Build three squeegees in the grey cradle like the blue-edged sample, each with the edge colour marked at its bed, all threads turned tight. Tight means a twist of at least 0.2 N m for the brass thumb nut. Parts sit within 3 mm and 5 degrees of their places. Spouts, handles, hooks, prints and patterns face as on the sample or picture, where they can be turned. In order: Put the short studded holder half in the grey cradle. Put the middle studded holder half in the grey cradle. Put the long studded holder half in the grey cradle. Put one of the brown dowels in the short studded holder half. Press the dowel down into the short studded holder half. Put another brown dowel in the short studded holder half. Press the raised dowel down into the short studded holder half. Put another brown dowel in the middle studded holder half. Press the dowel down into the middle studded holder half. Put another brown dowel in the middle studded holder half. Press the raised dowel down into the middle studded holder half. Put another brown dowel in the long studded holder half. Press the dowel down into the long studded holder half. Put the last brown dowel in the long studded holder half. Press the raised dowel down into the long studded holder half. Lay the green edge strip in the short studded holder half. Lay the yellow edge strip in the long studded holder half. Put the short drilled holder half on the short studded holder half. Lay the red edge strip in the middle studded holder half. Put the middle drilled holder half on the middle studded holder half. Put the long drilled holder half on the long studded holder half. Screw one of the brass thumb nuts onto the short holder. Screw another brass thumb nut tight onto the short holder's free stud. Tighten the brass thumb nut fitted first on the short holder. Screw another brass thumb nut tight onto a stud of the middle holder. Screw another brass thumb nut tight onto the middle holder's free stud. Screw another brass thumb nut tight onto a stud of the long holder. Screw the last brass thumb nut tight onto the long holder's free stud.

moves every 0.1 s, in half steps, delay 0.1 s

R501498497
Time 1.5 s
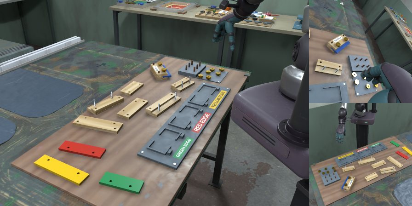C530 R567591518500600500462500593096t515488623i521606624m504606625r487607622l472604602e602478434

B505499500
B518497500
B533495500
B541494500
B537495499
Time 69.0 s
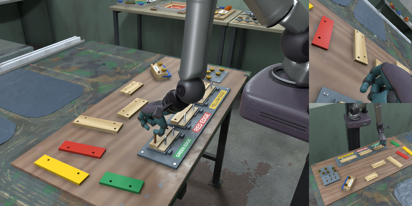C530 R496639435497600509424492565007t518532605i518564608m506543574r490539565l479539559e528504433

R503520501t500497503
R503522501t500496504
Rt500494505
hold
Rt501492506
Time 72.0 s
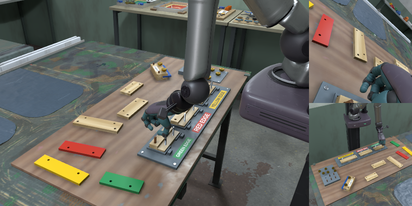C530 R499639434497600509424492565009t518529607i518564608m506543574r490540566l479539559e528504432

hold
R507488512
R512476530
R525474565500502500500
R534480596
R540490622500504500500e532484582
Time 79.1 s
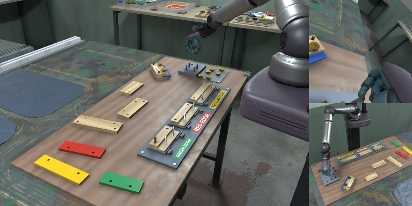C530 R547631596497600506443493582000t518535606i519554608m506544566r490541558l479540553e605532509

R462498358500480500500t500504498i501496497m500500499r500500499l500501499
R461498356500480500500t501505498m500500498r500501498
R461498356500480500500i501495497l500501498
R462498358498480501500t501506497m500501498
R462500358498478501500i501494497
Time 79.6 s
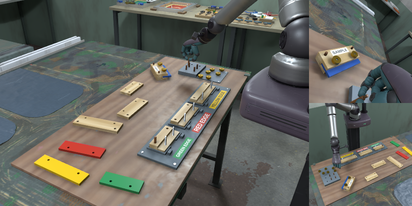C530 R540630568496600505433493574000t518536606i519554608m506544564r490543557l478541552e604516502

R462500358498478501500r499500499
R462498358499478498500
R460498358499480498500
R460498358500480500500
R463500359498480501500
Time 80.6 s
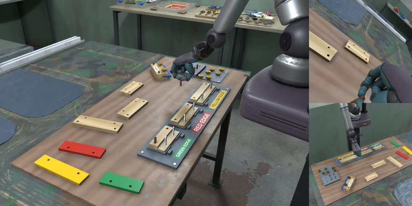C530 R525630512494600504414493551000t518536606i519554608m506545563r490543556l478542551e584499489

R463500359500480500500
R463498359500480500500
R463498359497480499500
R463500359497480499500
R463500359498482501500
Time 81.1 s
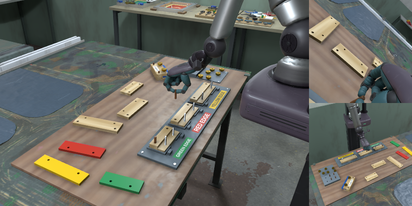C530 R517630484494600503408493539000t518536606i519554608m506545563r490543556l478542551e569496481

R464502361500484500500
R468518372
R471536391500492500500
R483550423
R490550456500498500500
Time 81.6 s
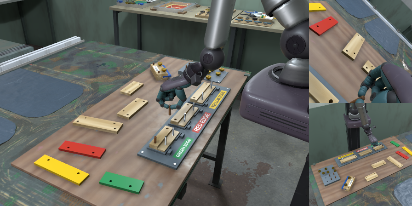C530 R510633457494600502405494530000t518536606i519554608m506545563r490543556l478542551e551498471

R499536481
hold
hold
hold
hold
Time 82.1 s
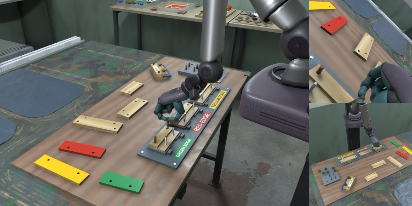C530 R509639452494600502404494529000t518536606i519554608m506545563r490543556l478542551e542506471

hold
hold
R503500503
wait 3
R503498501
hold
hold
R502500499503500503500
R503502497507500506500
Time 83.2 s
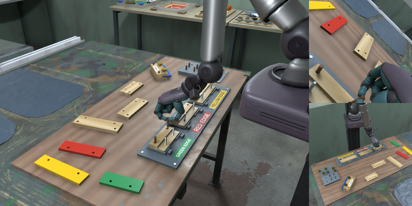C530 R509640452494600502404494529000t518536606i519554608m506545563r490543556l478542551e543506472

R503506497510500509500
R503506497
R504506498
R503504501
R503506501
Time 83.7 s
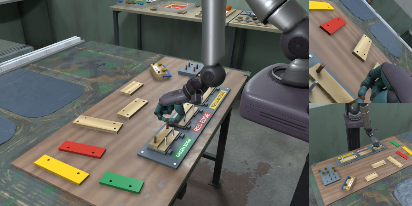C530 R509641452490599506405489529000t518536606i519554608m506545563r490543556l478542551e539509472

R503506501
R502506499
R502504499
hold
hold
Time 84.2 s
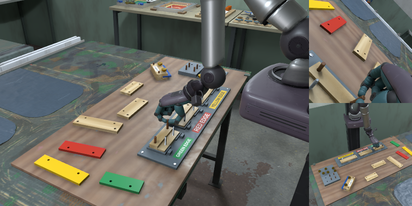C530 R509642452490599506405489529000t518536606i519554608m506545563r490543556l478542551e538510472

Rt501504499i501495497
Rt500502500i500498499
R502500499t500499500i500501500
Rt500497500i500503500
Rt500495500i500505500
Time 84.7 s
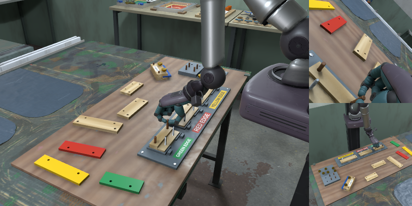C530 R509642452490599506405489529000t518535606i519555608m506545563r490543556l478542551e538511472

Rt500493501i499509500m500499504r500498503l500499503
R503498501t500497500m500498507r500498507
Ri499504500m500498508r500500505l501498506
Rt500501500m500500506r500500502
Ri499500500m500500504r500500502l500500503
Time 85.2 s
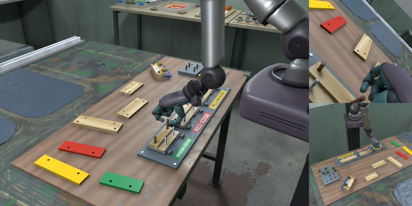C530 R509642452490599506405489529009t518530606i518564608m506543571r490541562l478540556e538511472

R502494499l500500502
R502480499r500500502
R502464499m500500501r500500502e527460487
R491464504r500500502l501500501e527460487
R480478510e518472490
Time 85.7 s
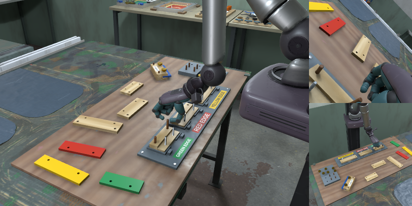C530 R509639452490599506405489528009t518530606i518564608m506543574r490541564l478539559e540508471

R479494511r500499501e506492498
R486506508r500499501e497506503
R494510502e492512506
R500512500e490516506
R503512501e490516506
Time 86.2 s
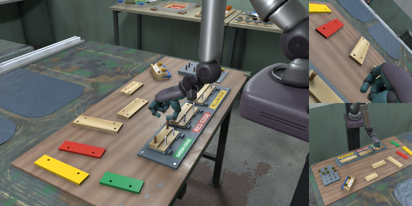C530 R506638453490599506405489529008t518530606i518564608m506543574r490540566l479539559e542506470

R503516501e489518509
R503518501e489522509
R503520501e487524510
R503520501t500496504e487524510
R504522500t500494505e485526511
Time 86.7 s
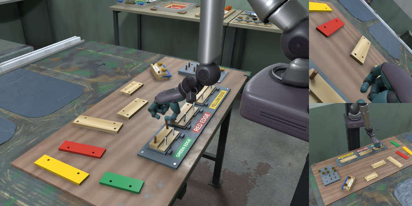C530 R505640453490599506405489528004t517535602i518564608m506543574r490540566l479539559e540508471

Rt500492507e486524508
Rt500490508
Rt500488509
Rt500487510
Rt500485510
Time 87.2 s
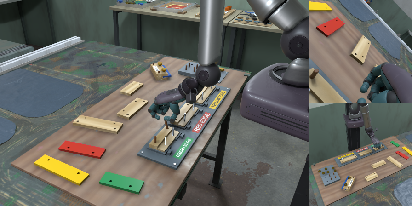C530 R505640453490599506405489528002t517536601i518564608m506543574r490540566l479539559e540509472

R504518500t501484510
Rt501483510
Rt501483510
R506524500t501482510
R506530500
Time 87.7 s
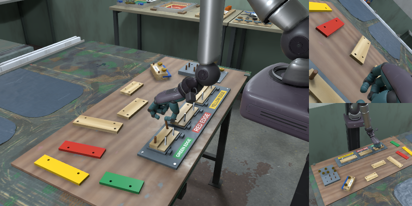C530 R505640454490599506405489528006t517532604i518564608m506543574r490540566l479539559e540508471

R502530499t501487506
R504530498t501491504
R504532498t501493504
R504536500t501494504
R503536501t502495504
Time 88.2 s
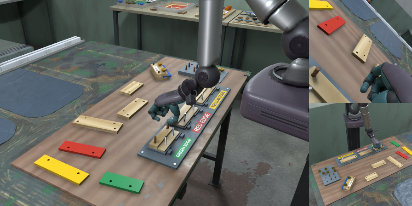C530 R505642453491599506405490529012t517527604i518564608m506543574r490540566l479539559e539510472

R503534501t502496504
R501530502
R500522500t502495505
R499514503
R500508500
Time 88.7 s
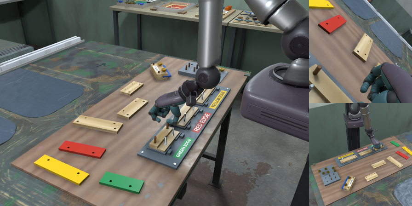C530 R506643453491599506405490529009t517530601i518564608m506543574r490540566l479539559e538511472

R500502500
R502498499t502494505
R502494499
R504490498
R504486498t500496503
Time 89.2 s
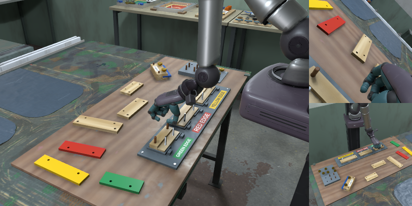C530 R505642454491599506405489529013t519526604i518564608m506543574r490540566l479539559e539510472

R506484500
R512484502t499503501
R520488502t499506500
R525492503t499507500
R520494502
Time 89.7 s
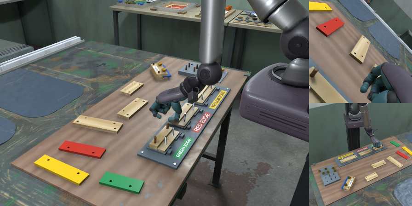C530 R507639454490599506405489529012t518527607i518564608m506543574r490540566l479539559e541507471

hold
hold
hold
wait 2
R508488514
R513478531500502500500
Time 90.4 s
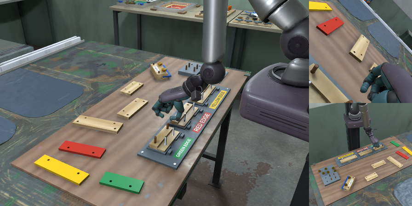C530 R509639454490599506405489529008t517530607i518564608m506543574r490540566l479539559e542507472

R526476567500504500500
R538482597500506500500e583472543
R547490621500510500500e592480555
R549494633499516498500e594486554
R551496637497520499500e589490547
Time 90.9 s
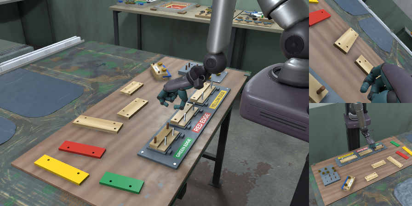C530 R514635470491599507406489532008t517530607i518564608m506543574r490540566l479539559e553502478

R552498639497522499500e585494542
R554500638497524499500e581498538
R554500638499524498500
R554498638500524500500
R552498639500524500500
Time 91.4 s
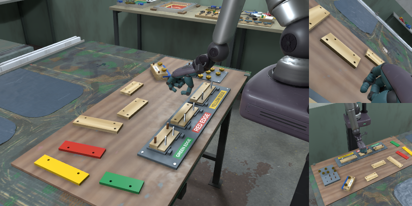C530 R523635498493600506412490547008t517530607i518564608m506543574r490540566l479539559e570500486

R552498639500524500500
R552498639499524498500
R552498639499524498500
R551498637497524499500
R551498637498526501500
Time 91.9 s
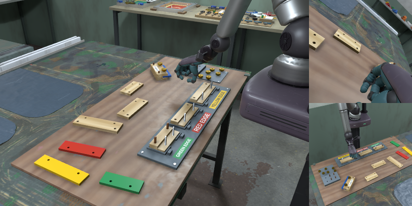C530 R533635526494600506421492560008t517530607i518564608m506543574r490540566l479539559e584503492

R552498639498526501500
R552498639500524500500
R552498639500524500500
R553498636500524500500
R553498636500524500500
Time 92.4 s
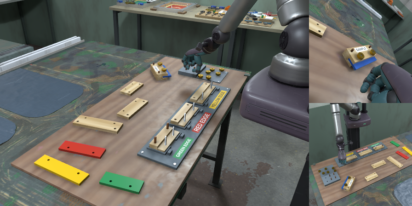C530 R542635554495600506432493573008t517530607i518564608m506543574r490540566l479539559e596510499

R553498636500524500500
R551500637500522500500
R549508633500518500500
R546518626500512500500
R539538599500508500500
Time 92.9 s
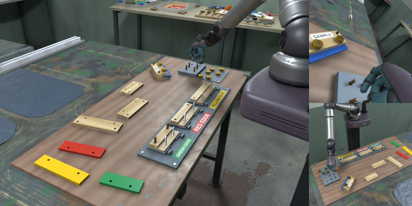C530 R552636582496600505443494582008t517530607i518564608m506543574r490540566l479539559e607523505

R529554568
R517558536
R507552517
R502532506
R500516500
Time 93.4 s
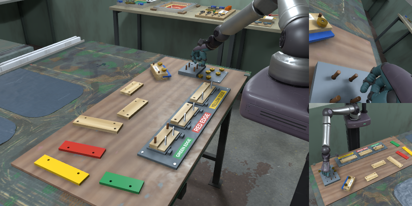C530 R556646594497600505446494584008t517530607i518564608m506543574r490540566l479539559e612540510

hold
hold
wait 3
R498498496
R498496494
hold
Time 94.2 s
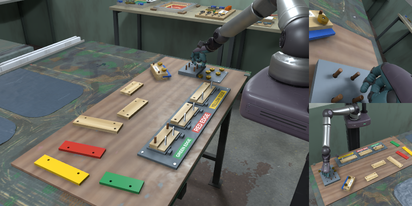C530 R556647594497600505446494584008t517530607i518564608m506543574r490540566l479539559e612542511

hold
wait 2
Rt500502500i501495500
hold
Rt500502500i500495500
Rt500503500i500495500
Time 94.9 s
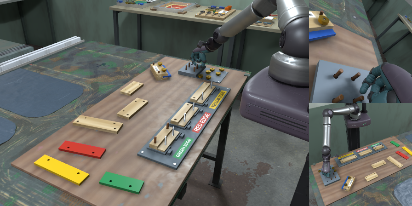C530 R556647594497600505446494584005t517532607i518561608m506543574r490540566l479539559e612542511

Ri500495500
Rt500503500i501495500
Rt500503500i501495500
Rt500500499i500499499
Rt500502497i500497497m500500498r500500499l500500499
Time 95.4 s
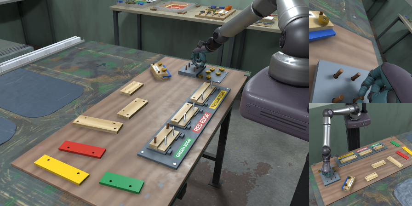C530 R556647594496600505446494584000t517535607i519555609m506543574r490540566l479539559e612542511

Rt501505496i501495496m500500497r500500497l500500497
R501488497m500500497l501500497
R501468497t501506498i501494498m500500497r500500497
R499438492m500500497r500500497l501501498
R494408481m500500497l500500498
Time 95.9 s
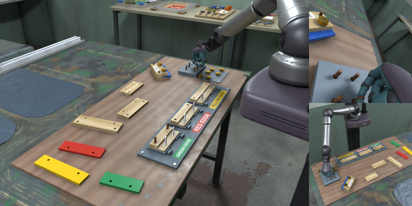C530 R556646594496600505446493584000t517535606i519554607m507543571r490540563l479539557e612541510

R484404452500498500500m500500497r500500497l500500498
R473428416500496500500m500500497r500501497l500500498
R463460381500494500500
R458482364500492500500m500500497r500501498l500501498
R458492357498490501500
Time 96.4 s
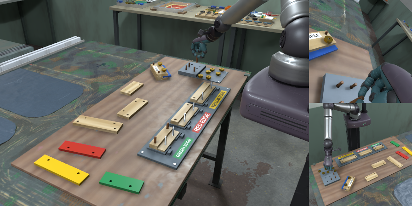C530 R553631583496600506444493583000t517535606i519553608m507543566r490541559l479540553e609522505

R457496355498490501500
R457498355497490499500m500501498r500501498l500501499
R456498354499490498500
R457498355500490500500
R457498355500490500500m500501500r500502499
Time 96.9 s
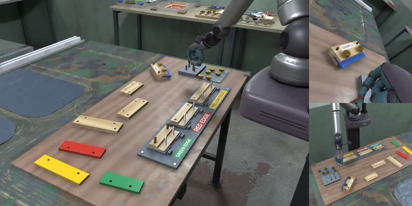C530 R544630554496600505439493579000t517535606i519553608m507544563r490542556l478541551e593505496

R457498355500490500500
R457498355500490500500
R457500355500490500500
R457500355500490500500
R457500355499490498500
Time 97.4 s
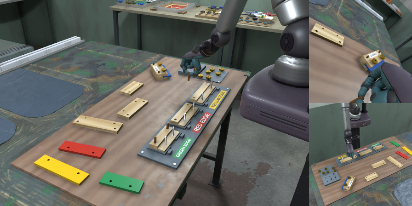C530 R535630526495600505433493574000t517535606i519553608m507545563r490543556l478542551e577497485

R457500355499488498500
R458498357499488498500
R458498357498488501500
R458500357498490501500
R457500355500492500500
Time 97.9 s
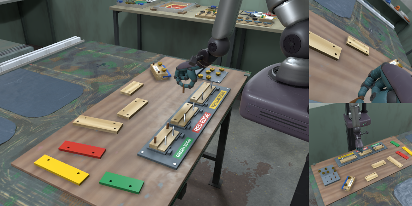C530 R527630497496600505428494569000t517535606i519553608m507545563r490543556l478542551e562494474

R460510363500494500500
R463528377500494500500
R473544405
R485552439
R496542469
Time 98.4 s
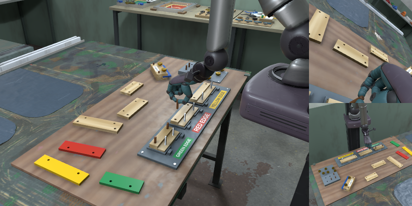C530 R519634471495600504425493566000t517535606i519553608m507545563r490543556l478542551e546497464

R501526487
hold
hold
hold
hold
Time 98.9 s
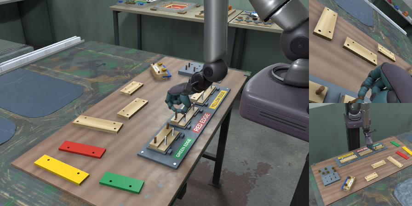C530 R518639467495600504425494565000t517535606i519553608m507545563r490543556l478542551e539504464

hold
hold
R503500503
R504500505
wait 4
R502500499503500501500
R501502497505500502500
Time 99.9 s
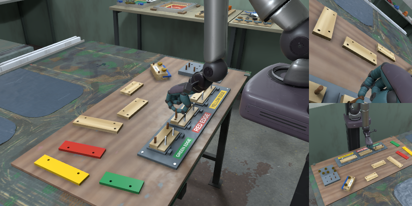C530 R518640467495600504425494565000t517535606i519553608m507545563r490543556l478542551e539504465

R500504496506500504500
R501506497
R502506499
R501506502
R501506502
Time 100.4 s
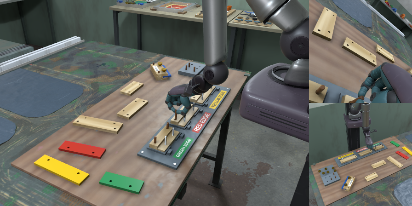C530 R518640467493600507425491565000t517535606i519553608m507545563r490543556l478542551e537506465

R503506501
R503506501
hold
hold
hold
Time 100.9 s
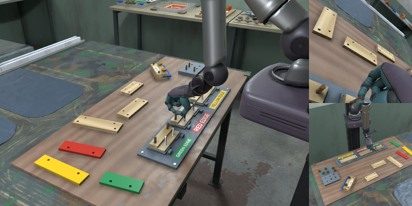C530 R518642467493600507425490565000t517535606i519553608m507545563r490543556l478542551e536508466

Rt501504499i501495497
Rt500502500i500498499
Rt500499500i500501500
Rt500497500i500503500
Rt500495500i499505500
Rt500493501i499510500m500499505r500499502l500499503
Rt500497500i499508500m500499506r500498506
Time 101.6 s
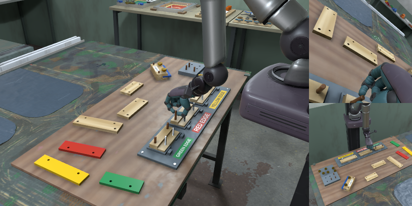C530 R518642467493600507425490565005t517531606i518558608m507545563r490543556l478542551e536508466

Rt500501500i499504500m500500506r500498504l501497504
Rt500502500m500500506r500498506l501499504
R502498499m500499505r500499505l501499504
R502494499
R502480499l500500502
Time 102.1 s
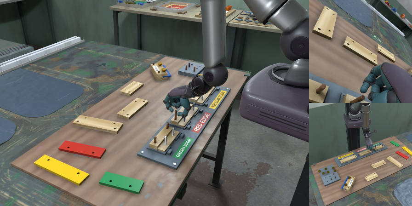C530 R518642467493600507425490565009t517530607i518564608m507544573r490540564l479539558e536508466

R503466501m499500501r500500501
R493466509l500500501
R485478517
R484496518
R490506513
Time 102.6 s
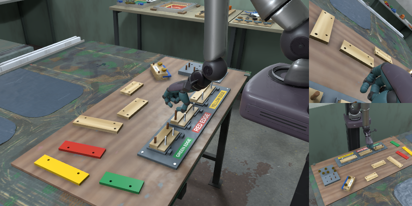C530 R516637469493600507425490565008t517530607i518564608m506543574r490540565l479539559e540502463

R498512505
R501512502
R502514499
R500516500
R502518499
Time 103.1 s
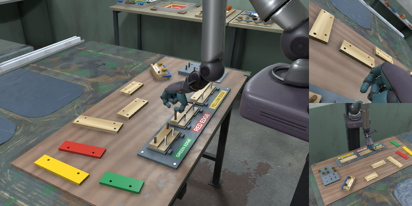C530 R515639470493600507425490565006t517532605i518564608m506543574r490540566l479539559e539504464

R502518499t501497503
R504520500t501495504
R504522500t501493505
hold
Rt500491507
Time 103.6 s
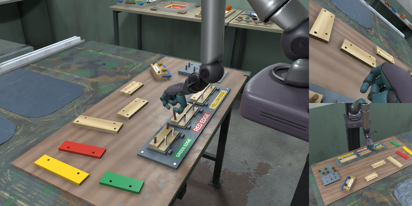C530 R515640470493600507425490565003t518535601i518564608m506543574r490540566l479539559e538505465

Rt500490509
Rt500488510
Rt500487510
R504518498t500486510
R504520498t500486510
R504522498t500485510
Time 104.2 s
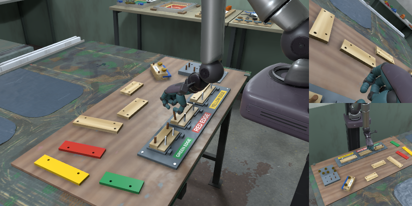C530 R515640470493600507425490565005t517534602i518564608m506543574r490540566l479539559e538505465

R504526498502500499500t500485510
R506530498t500484510
R506536498
R506540498t500484510
R504542498t501483510
R504546498t501482511
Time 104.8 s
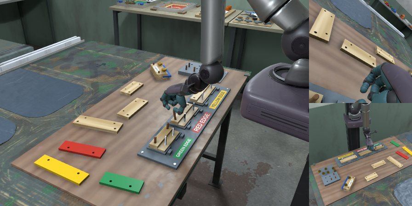C530 R515641470493599507425490565004t517534600i518564608m506543574r490540566l479539559e537506465

R504548500t501481511
R503548501t501480510
R497502503500500500500t501474511i500503500
Rt501473511
hold
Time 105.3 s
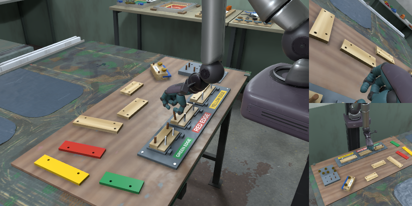C530 R514640470493600506425490565010t518529604i518565608m506543574r490540566l479539559e538506466

Rt501487503
Rt501494501
Rt501498499
Rt501501498
hold
